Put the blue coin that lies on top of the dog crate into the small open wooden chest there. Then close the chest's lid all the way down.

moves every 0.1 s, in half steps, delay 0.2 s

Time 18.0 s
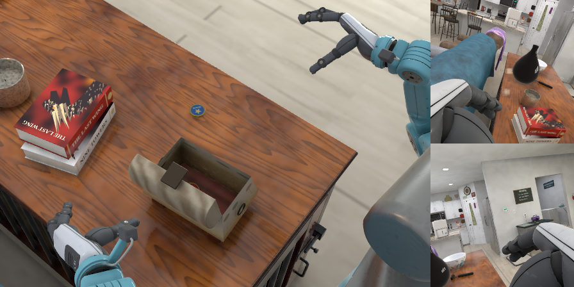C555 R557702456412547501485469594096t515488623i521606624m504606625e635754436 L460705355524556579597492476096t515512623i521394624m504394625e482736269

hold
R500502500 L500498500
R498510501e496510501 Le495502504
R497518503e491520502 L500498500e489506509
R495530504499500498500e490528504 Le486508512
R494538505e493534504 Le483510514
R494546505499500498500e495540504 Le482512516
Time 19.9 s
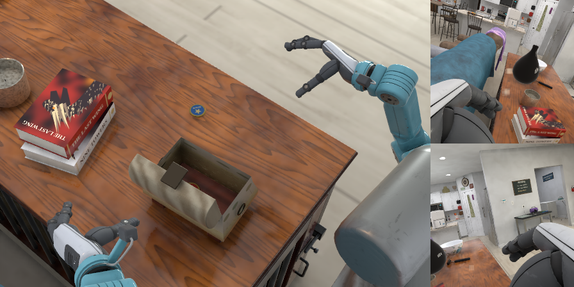C555 R553725459413550500484473595096t515488623i521606624m504606625e632774437 L460705355524556579597492476096t515512623i521394624m504394625e473742277

hold
Ri498500500m500487500
Ri496500500m500461491
Ri495500500m501443468
Rm502453453
Ri498500500m502476459
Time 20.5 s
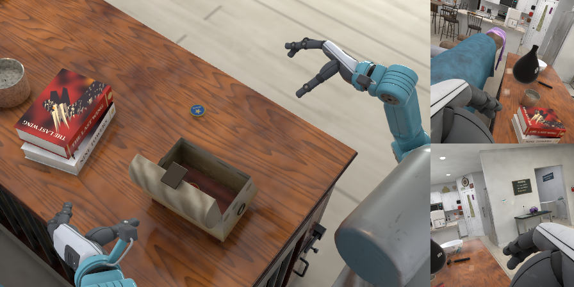C555 R553725459413550500484473595089t515488623i518605624m504579622e632774437 L460705355524556579597492476096t515512623i521394624m504394625e473742277

hold
hold
hold
R491514508499502498500t500504501i499496501
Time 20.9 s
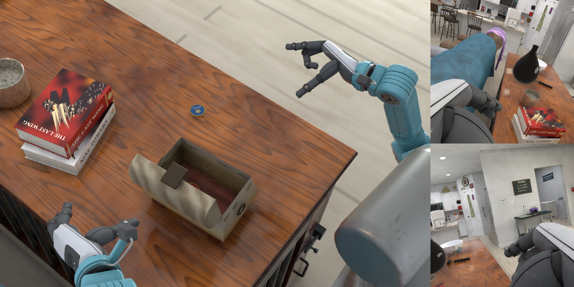C555 R553725459413550500484473595072t515488623i516605624m506544575e632774437 L460705355524556579597492476096t515512623i521394624m504394625e473742277

R482528516496506495500t500510501i499490501
R471546528493510495500t500512501i500489501
R464558537492512494500t500512500i500487497
R454572545489514494500t500511495i500487490
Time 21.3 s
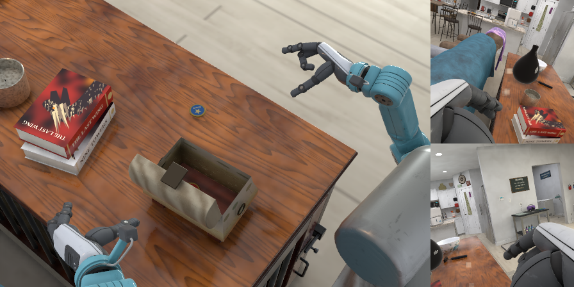C555 R551729461414552501486475596061t515494624i515598625m506543575e631775437 L460705355524556579597492476096t515512623i521394624m504394625e473742277

R450578549489516494500t500512488i500490489
R448582550488518492500t500507490
R448582550489518491500t500502494i500498493
R447582552489518491500t500502496i500499498
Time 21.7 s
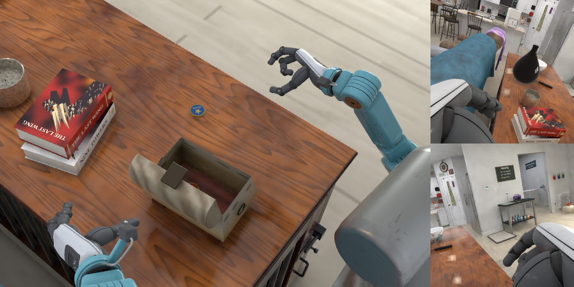C555 R541744471417556505495483598037t516510617i515582615m506543575e627779433 L460705355524556579597492476096t515512623i521394624m504394625e473742277

R447580552488518492500t500504498i500496499m500500499
R447580552488518492500t500502496i500500499
R447580552489518494500t499502500i500497498
R447584549489518494500t500504500i501496498m500500497
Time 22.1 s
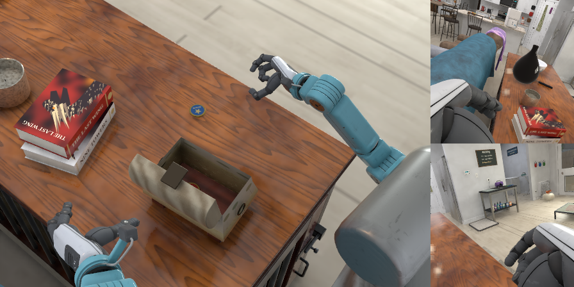C555 R530762482422562510506492599033t516514612i515579612m506543574e619782430 L460705355524556579597492476096t515512623i521394624m504394625e473742277

R449586545491516492500t500499499i500501500m500500501e451496492
R451588541492514494500m500500501
R455590534495510497500
R460590521t500499499
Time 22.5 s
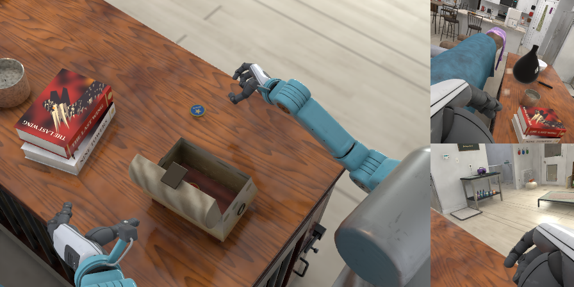C555 R519780492427567514517498598030t515515611i516578610m506543573e608783428 L460705355524556579597492476096t515512623i521394624m504394625e473742277

R468582512
R478562506500502500500
R486542505
R491520502
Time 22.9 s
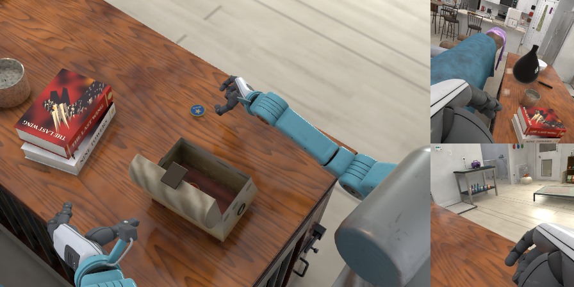C555 R512798496428568515520500598033t516513610i515580611m506543574e601783425 L460706355524556579597492476096t515512623i521394624m504394625e473742277

hold
hold
hold
hold
R487512506
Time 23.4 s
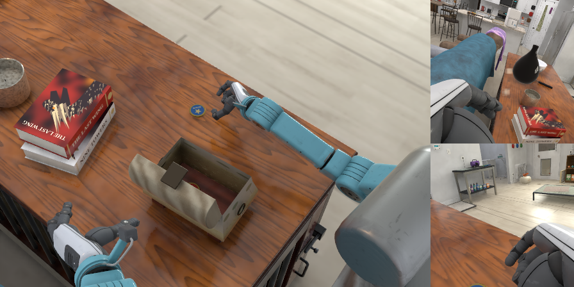C555 R510801496429568515521500598033t516514609i515580611m506543574e599783423 L460705355524556579597492476096t515512623i521394624m504394625e473742277

R474524512
R461536516
R455542518500502500500
R456540517
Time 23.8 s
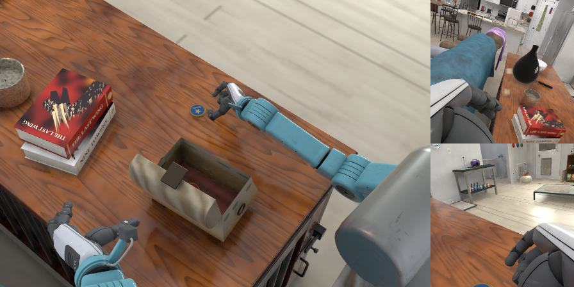C555 R507805498429568515521500598033t516514609i515580611m506543574e596782424 L460705355524556579597492476096t515512623i521394624m504394625e473742277

R465534515
R477526510
R486520505
R493518504
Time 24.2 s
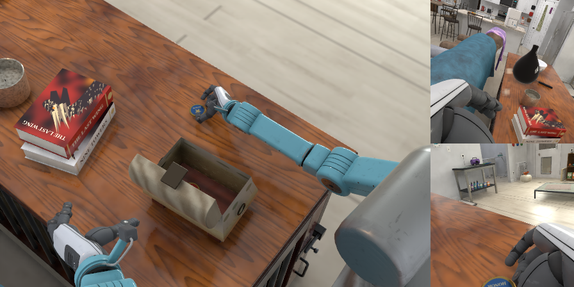C555 R498812501428568516522500598033t516514609i515580611m506543574e585776424 L460705355524556579597492476096t515512623i521394624m504394625e473742277

R496518501
R497518500
R499516498
R500510500
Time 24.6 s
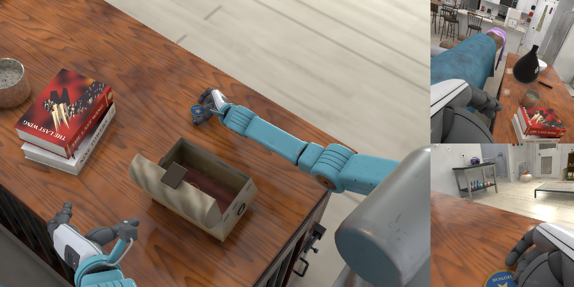C555 R497816502428568516522500598033t516514609i515580611m506543574e582773425 L460705355524556579597492476096t515512623i521394624m504394625e473742277

R500510500
hold
Rt499500500
hold
Rt500505497i500496497
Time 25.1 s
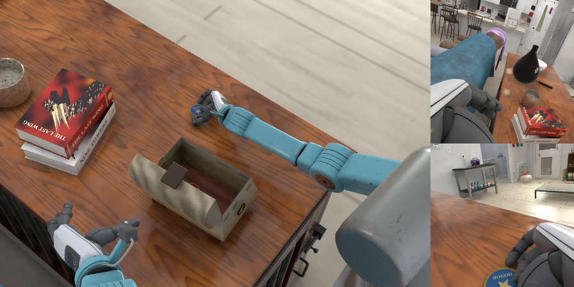C555 R496817502428568516522500598033t516513609i516580610m506543574e581772425 L460705355524556579597492476096t515512623i521394624m504394625e473742277

R502508499
Rt500505498i500495498
Rt500501500i500500499
R502506499498500501500t500502500i500498500m500500499
Ri500497499m500500497
Rt500504499i501496499
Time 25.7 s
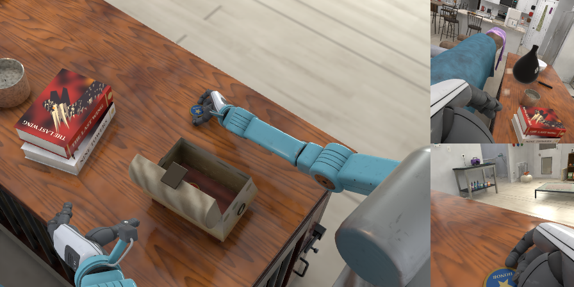C555 R496817502428568516522500598028t516517607i516577607m506544574e581772425 L460705355524556579597492476096t515512623i521394624m504394625e473742277

Ri501496499m500500497
Rt500504499i501495499m500500497
Rt500505499m500500497
Ri500494499m500500497
R500498500
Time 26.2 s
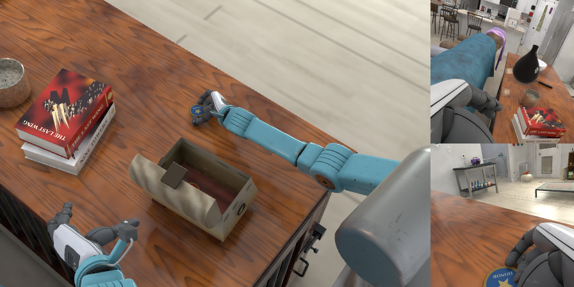C555 R496817502428567516521500598027t517518607i517576607m506544570e581772425 L460705355524556579597492476096t515512623i521394624m504394625e473742277

R501490502t499506499m500500497
R501480502
R502464499
R500452494503496497500t501505499i501495499m500501498
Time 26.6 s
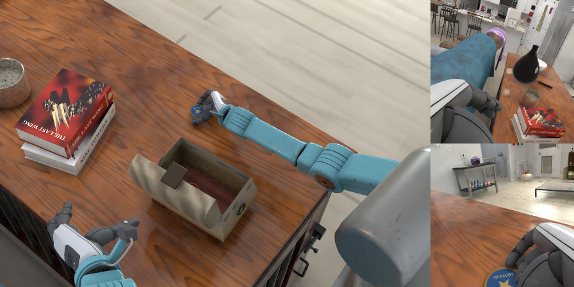C555 R496817502428568516522500598027t516518607i516576607m506544567e581773425 L460706355524556579597492476096t515512623i521394624m504394625e473742277

R503444482506488492500t501503499i500497499m500501498
R502442469509478486500t501497500i500499501m500500510
R502462475508482491500t500501501i500497502
Rt500502501i500497502
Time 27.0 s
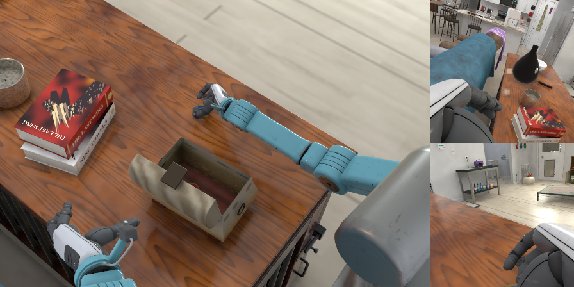C555 R497807500429569515518498598018t517525606i517570606m506545564e585775425 L460705355524556579597492476096t515512623i521394624m504394625e473742277

R499500498i500496501
Rt501504500i501495500
Rt501504500i501494500
Ri501494500
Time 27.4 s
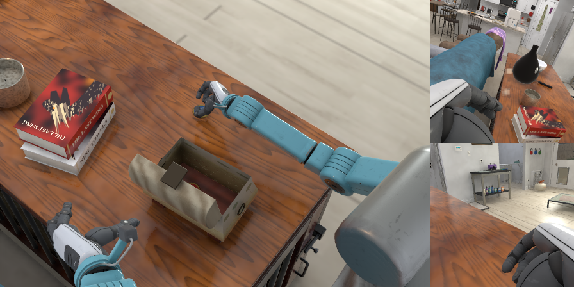C555 R497803497431572512510494599014t517526606i517567608m506544574e588777425 L459705355524556579597492476096t515512623i521394624m504394625e473742277

Rt500503500i500495500
Rt500503500i500495500
Rt500503500i500494500
Rt500503500i501494500
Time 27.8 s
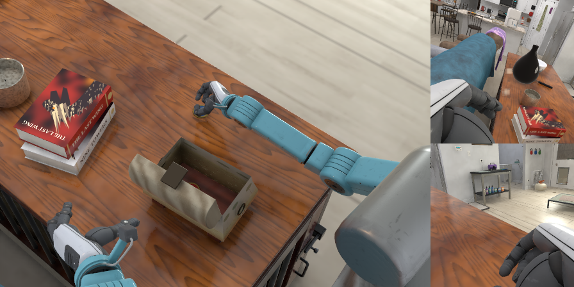C555 R497803497431571511510494599007t518530607i518560608m506544575e588777425 L460705355524556579597492476096t515512623i521394624m504394625e473742277

Rt500504500i501494499
Rt500504500
Rt500504500
R503508503498502501500t500497500i499510500
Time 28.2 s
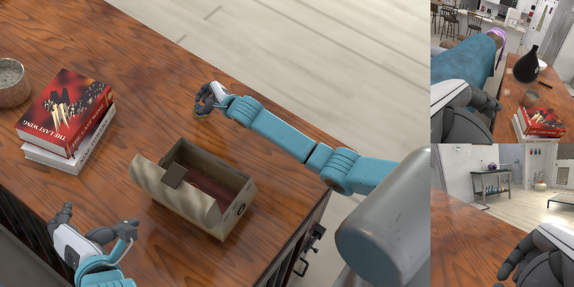C555 R497803497431571511510494599000t517534607i519553608m506544575e588777425 L460705355524556579597492476096t515512623i521394624m504394625e473742277

R509524508495508504500t500491500i498516500
R515538514495512507500t499485500i497520500
R514542517494514508500t497484501i497519500
R512538514495512507500t498485503i498514503
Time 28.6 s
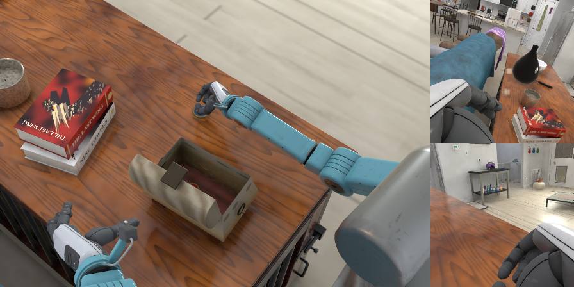C555 R498805498430571512513495599004t517533607i518560608m506544575e587777425 L460705355524556579597492476096t515512623i521394624m504394625e473742277

R505528506495508504500
R503522503
R500518503
R498520501
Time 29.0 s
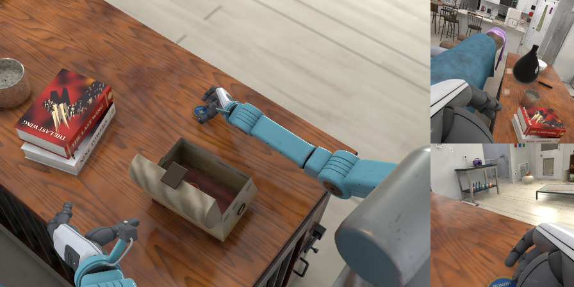C555 R500812500428568515521500598031t515515609i516579610m506544575e586777423 L460705355524556579597492476096t515512623i521394624m504394625e473742277

R498518501
R500514500
hold
hold
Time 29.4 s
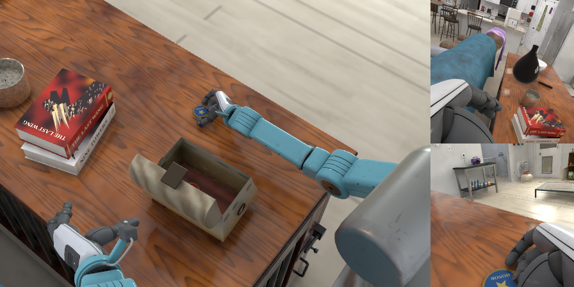C555 R500816501428568515521500598033t515514610i516580611m506544575e585777423 L460705355524556579597492476096t515512623i521394624m504394625e473742277

hold
R499504498t501504497i501496497
hold
R500504500t500504497i500496497
Rt500503499i499502501
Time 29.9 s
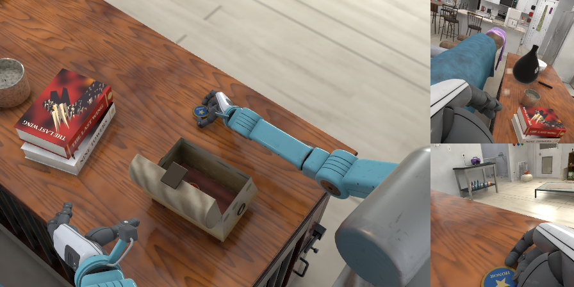C555 R500817501428568515521500598031t516515608i516578609m506544574e585777423 L460705355524556579597492476096t515512623i521394624m504394625e473742277

Rt500505500
Rt500501500i500498500
R500504500t500503499i501495498m500500498
Rt500503499i501493498m500500497
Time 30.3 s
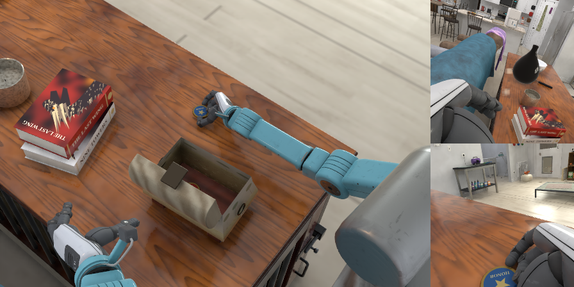C555 R500817501428568515521500598027t516519607i516579609m506544574e585777423 L460705355524556579597492476096t515512623i521394624m504394625e473742277

Ri500495498m500500497
Ri500495499m500500497
Rt500505499m500500497
Ri501494499m500500497
hold
R500500500t500506498m500500497
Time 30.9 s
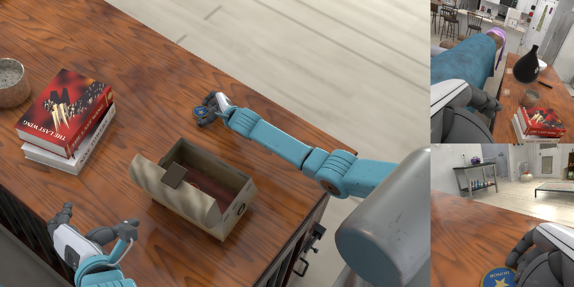C555 R500817501428568515521500598027t516518607i516577608m506544569e585777423 L460705355524556579597492476096t515512623i521394624m504394625e473742277

R500492500
R500480500
R499462498i501493498m500500497
R499450496502498499500
R500442484506490495500e525506510
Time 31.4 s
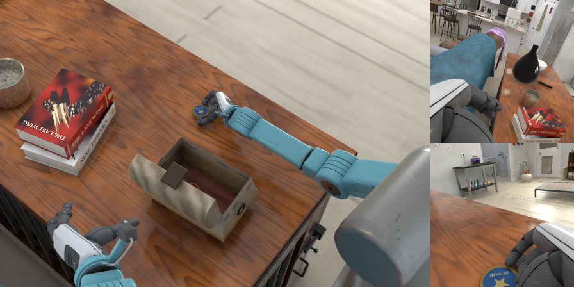C555 R500816501429568515521500598027t517519606i516577608m506544566e585777423 L459706355524556579597492476096t515512623i521394624m504394625e473742277

R501438470509478489500t500505499m500501498
R501442459512472484500
R499444453514468483500
R498448452513468481500
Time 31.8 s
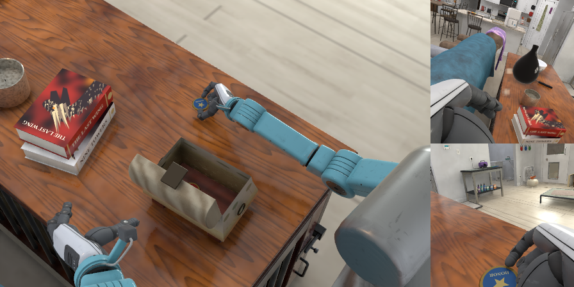C555 R500804497430570513514496599027t517519606i516577608m506544563e590778425 L460705355524556579597492476096t515512623i521394624m504394625e473742277

R499448453513468481500
R500448452514468483500
R500448452514468483500
R499450453511468482500
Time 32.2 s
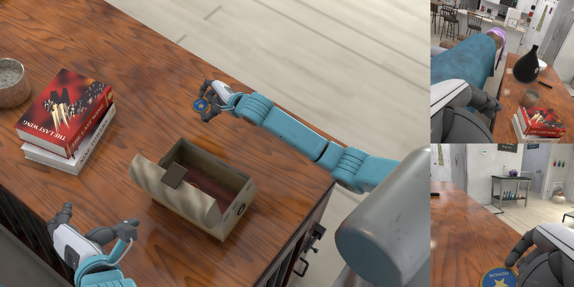C555 R500794487438578505490486599027t516519607i516577608m506545562e595779428 L460705355524556579597492476096t515512623i521394624m504394625e473742277

R498452452511468482500
R498454452514468483500e508476527
R499456450514468483500
R499458450513468481500
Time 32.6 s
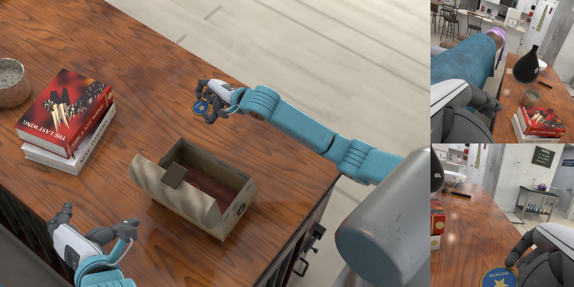C555 R500784477448585500466479592027t516519607i516577608m506545562e598776432 L460705355524556579597492476096t515512623i521394624m504394625e473742277

R499462450511468482500
R498466449511468482500
R499470448514468483500
R498474446514468483500
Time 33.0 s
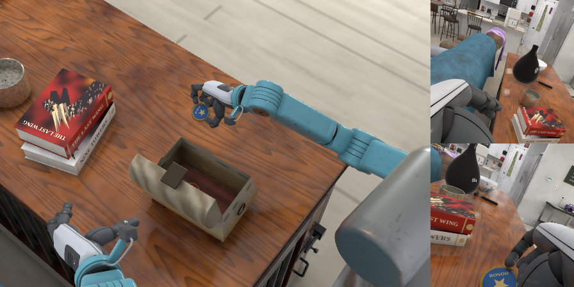C555 R501775466460592499443476579027t516519607i516577608m506545562e598771437 L460705355524556579597492476096t515512623i521394624m504394625e473742277

R499478445513470481500
R498480443511470482500
R498484443511468482500
R500490442513468481500
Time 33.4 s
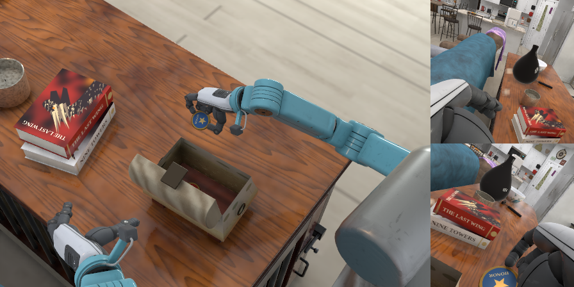C555 R501770455472596501424478562027t516519607i516577608m506545562e596766439 L460705355524556579597492476096t515512623i521394624m504394625e473742277

R498492440514468483500
R497494439514470483500e480478504
R500498439511470482500e480474507
R501498441511470482500
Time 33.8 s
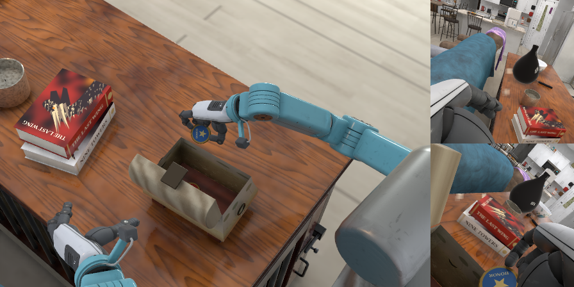C555 R501767443484599505410484540027t516519607i516577608m506545562e592763440 L460705355524556579597492476096t515512623i521394624m504394625e473742277

R500498442512470484500
R498496449511474485500
R498498459509478486500
R499498472505484490500
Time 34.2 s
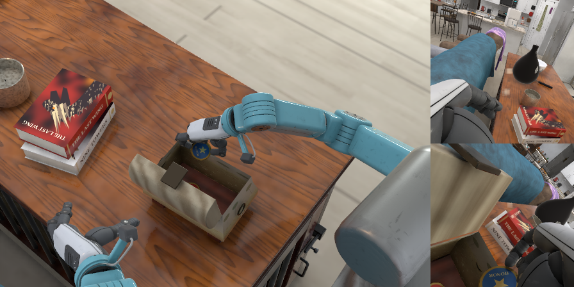C555 R501767430495599512402493519027t516519607i516577608m506545562e587758440 L460705355524556579597492476096t515512623i521394624m504394625e473742277

R500500482503490495500
hold
R500500497
hold
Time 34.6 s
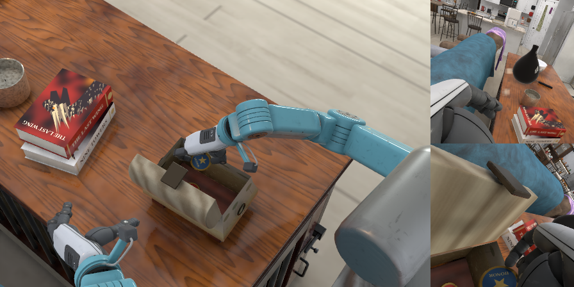C555 R502767424500599517400499506027t516519607i516577608m506545562e583756439 L460705355524556579597492476096t515512623i521394624m504394625e473742277

hold
R506510498493500495500
R510522494486500491500
R516536491481502487500
R519546491477502486500
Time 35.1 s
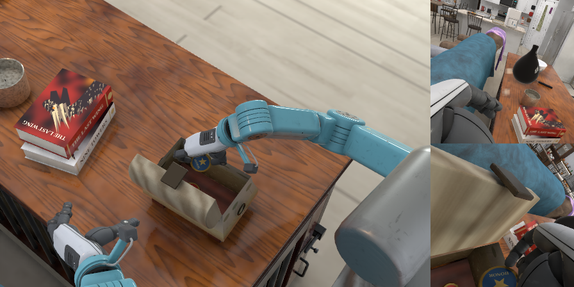C555 R502768423501599516400500506027t516519607i516577608m506545562e583756439 L460705355524556579597492476096t515512623i521394624m504394625e473742277

R517564493481502487500
R514578495488500492500
R510586496
R507586499
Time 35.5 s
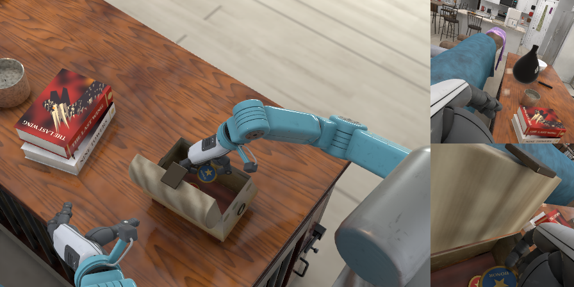C555 R506777421511599501401511506027t516519607i516577608m506545562e586761438 L460705355524556579597492476096t515512623i521394624m504394625e473742277

R506582500
R506574500
R504556499
R504540499
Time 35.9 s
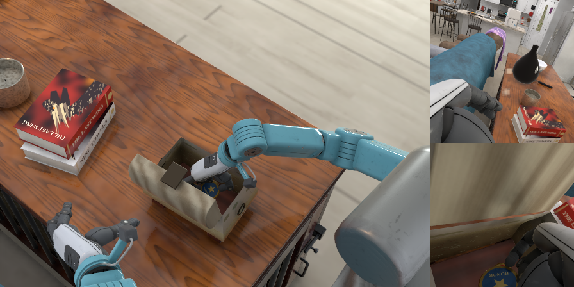C555 R508795420512599499401512506027t516519607i516577608m506545562e592769435 L460705355524556579597492476096t515512623i521394624m504394625e473742277

R503528500
R503526500
R501522502
R503522500t501507498
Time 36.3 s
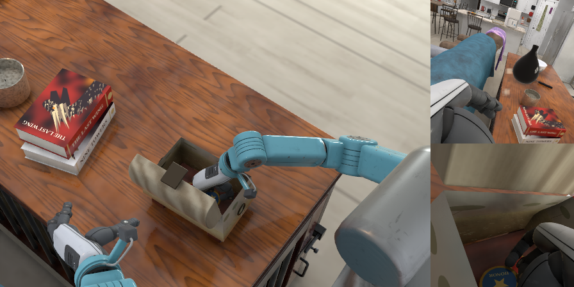C555 R509805420512599499401512506027t516519607i516577608m506545562e595773434 L460705355524556579597492476096t515512623i521394624m504394625e473742277

R502514499
hold
hold
R500500500t500503499i500497500
